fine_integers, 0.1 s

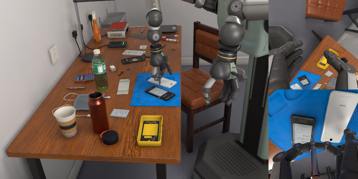R 429 -203 66, -5 8 -100, -83 -56 0, 5, tips 0 -13 129, 23 81 144, 0 10 131, -23 81 144. L 472 291 216, 18 1 -98, 98 -2 18, 52, tips 0 36 145, 23 -34 146, 0 -34 146, -23 -34 146. Base. Camera 1056 971 770, -33 -80 -49, -90 42 -8
42880,-20265,6643,-27327,14574,1267,498,0,-1303,12908,2303,8098,14429,0,965,13077,-2303,8097,14430,47239,29075,21643,21438,21123,2029,5249,0,3591,14520,2303,-3420,14641,0,-3428,14648,-2303,-3447,14625,0,0,0

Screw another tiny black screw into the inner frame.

42955,-20374,6676,-30387,7056,1416,0,0,879,11217,2303,8152,14386,0,-2357,9825,-2303,8152,14387,47215,29114,21619,21434,21123,2017,5233,0,3600,14512,2303,-3430,14634,0,-3405,14656,-2303,-3428,14670,10,-4,0
